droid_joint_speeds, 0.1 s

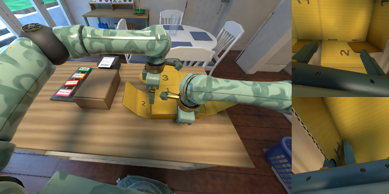R joints 100 31 -93 121 114 -107 33, 435 -91 18, 6 -1 -100, 100 3 6, 16. L joints 113 18 -95 95 132 -105 20, 508 37 90, -3 -1 -100, -100 -1 3, 100. Torso joints 194. Base. Camera 208 14 421, 62 12 -77, 19 -98 0

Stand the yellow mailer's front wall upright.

[0.00, 0.00, 0.00, 0.00, 0.00, 0.00, 0.00, 1.00, 0.00, 0.00, 0.00, 0.00, 0.00, 0.00, 0.00, 0.09, 0.000, 0.000, 0.000, 0.00]
